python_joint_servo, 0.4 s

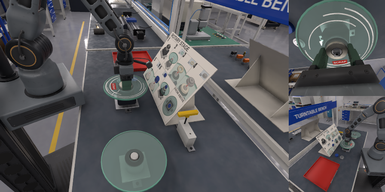R joints 31 15 130 0 35 -7, 351 -176 115, 0 -1 -100, -40 -92 0, 57. Torso joints 557. Base. Camera 51 -678 511, 50 60 -63, 80 -60 6
arm.servo_j([0.543, 0.254, 2.265, -0.007, 0.617, -0.122])
arm.gripper.move(0.057)
torso.move(0.557)
base.move(0.000, 0.000, 0.000)

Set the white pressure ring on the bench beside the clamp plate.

arm.servo_j([0.543, 0.200, 2.253, -0.006, 0.682, -0.123])
arm.gripper.move(0.047)
